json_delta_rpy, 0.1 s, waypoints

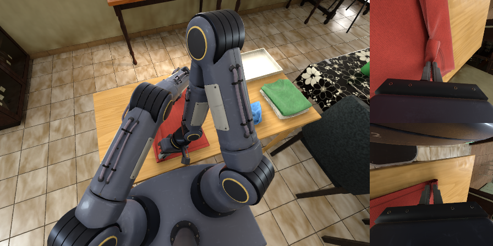R 272 -3 27, 0 57 -82, 0 82 57, 9. L 573 -79 29, 30 49 -82, 43 70 57, 5. Base. Camera 35 -23 726, 45 -16 -88, -33 -94 0

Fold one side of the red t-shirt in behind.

{"right": {"position": {"x": -0.2, "y": 4.1, "z": 2.8}, "rotation": {"roll": -0.1, "pitch": -0.1, "yaw": 0.0}, "grip": 0.18}, "left": {"position": {"x": 1.3, "y": 3.8, "z": 4.0}, "rotation": {"roll": -0.5, "pitch": -0.1, "yaw": -0.1}, "grip": 0.20}}
